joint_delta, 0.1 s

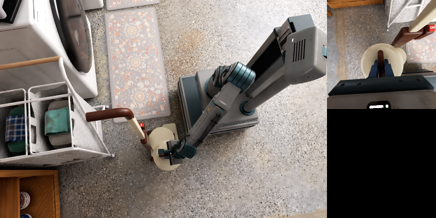R joints -67 17 -20 110 -16 40 59, 435 340 637, 38 0 -93, 0 -100 0, 16. Torso joints 118. Camera 461 410 1851, -4 -24 -97, -99 17 0

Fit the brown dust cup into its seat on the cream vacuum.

R520453487572483470482484
